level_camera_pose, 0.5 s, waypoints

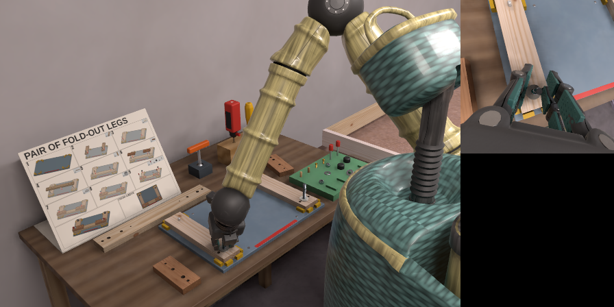R -63 801 1067, -13 81 57, 97 0 23, 28. Camera 862, -2 46 89, 100 5 0
R484700517487581557597500523028

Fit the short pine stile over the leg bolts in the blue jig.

R484698517487581557597500523036
